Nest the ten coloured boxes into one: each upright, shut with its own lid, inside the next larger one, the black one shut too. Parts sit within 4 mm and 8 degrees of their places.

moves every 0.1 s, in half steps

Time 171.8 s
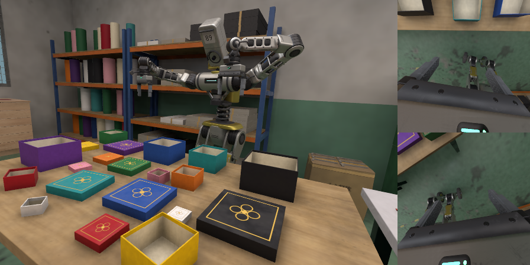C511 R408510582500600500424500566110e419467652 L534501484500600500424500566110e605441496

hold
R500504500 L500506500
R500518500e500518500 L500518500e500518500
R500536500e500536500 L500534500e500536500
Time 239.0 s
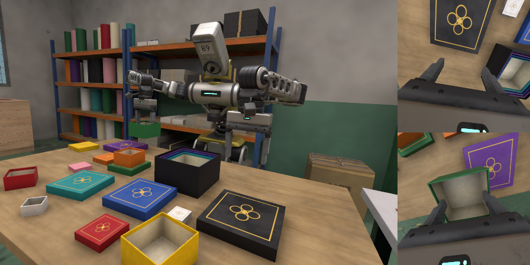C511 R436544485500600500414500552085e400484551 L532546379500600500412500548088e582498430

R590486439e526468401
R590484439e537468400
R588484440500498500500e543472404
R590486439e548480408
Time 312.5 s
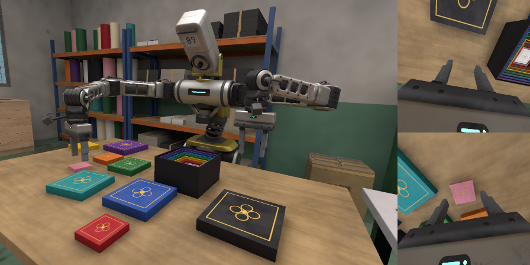C511 R391566423500600500421500561075e390499494 L540546393500600500412500548051e606500421

R500504500
hold
hold
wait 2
R500510500
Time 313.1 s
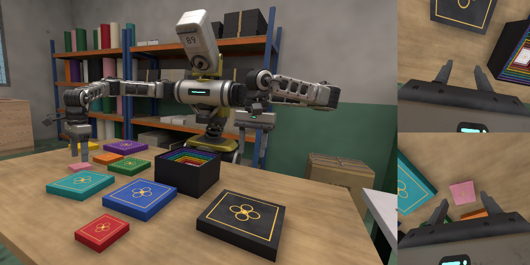C511 R391567423500600500421500561075e390500494 L540546393500600500412500548051e606500421

R500520500498498501500
R500526500
R500524500
R499520498
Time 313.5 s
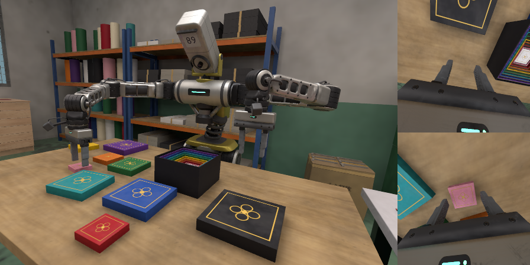C511 R391572423500600500420500561075e390502493 L540546393500600500412500548051e606500421

R499514498
R500508500
R500504500
R500502500
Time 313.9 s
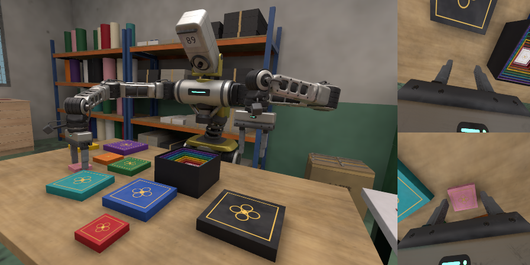C511 R391573422500600499420500561075e390503493 L540546393500600500412500548051e606500421

R500502500500500500479
hold
hold
hold
R500498500
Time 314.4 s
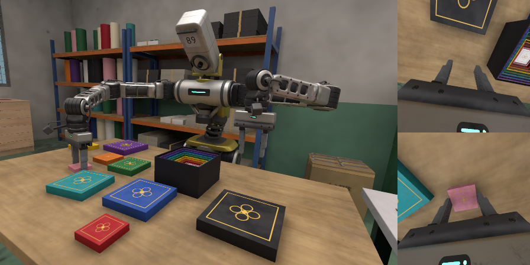C511 R391574422500600499420500561059e390503493 L540546393500600500412500548051e606500421

R502486499500500500495
R506472499
R526456497
R549446494500498500500
